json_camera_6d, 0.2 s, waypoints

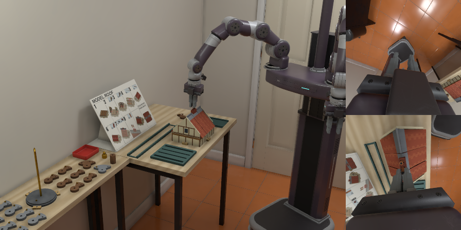R 108 -55 2147, -3 88 47, 89 24 -39, 8. L 683 65 1692, 1 92 40, -99 -5 14, 28. Base. Camera 948, 0 -93 -37
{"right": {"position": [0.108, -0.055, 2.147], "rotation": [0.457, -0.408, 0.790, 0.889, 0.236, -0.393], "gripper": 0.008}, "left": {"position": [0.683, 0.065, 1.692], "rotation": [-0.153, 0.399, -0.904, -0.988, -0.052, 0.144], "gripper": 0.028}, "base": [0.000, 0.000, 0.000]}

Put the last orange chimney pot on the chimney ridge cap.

{"right": {"position": [0.109, -0.051, 2.147], "rotation": [0.461, -0.471, 0.752, 0.886, 0.293, -0.359], "gripper": 0.000}, "left": {"position": [0.683, 0.065, 1.692], "rotation": [-0.153, 0.399, -0.904, -0.988, -0.052, 0.144], "gripper": 0.028}, "base": [0.000, 0.000, 0.000]}
